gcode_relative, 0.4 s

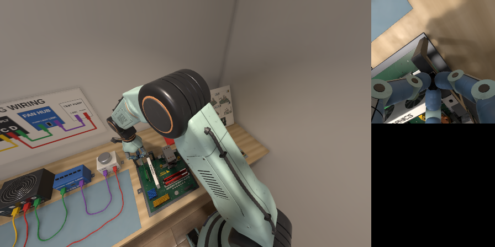R 471 229 111, 0 0 -100, 43 -90 0, 7, tips 0 -11 146, 10 5 146, -9 6 146. Base. Camera 43 171 697, 63 -33 -70, -47 -88 0

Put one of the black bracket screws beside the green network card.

G91 G1 X-0.3 Y-0.1 Z-0.3 A0.0 B0.1 C-46.5 S0.0
